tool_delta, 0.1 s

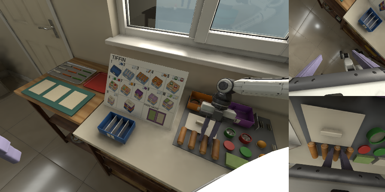R 281 560 290, -21 87 -44, 90 0 -44, 26. L -348 290 83, 0 100 0, 91 0 41, 128. Base. Head -24 44. Camera 585, 0 70 72, 100 0 0

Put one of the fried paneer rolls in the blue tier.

R496500492500500500499 L500500500 B500500500 E501500
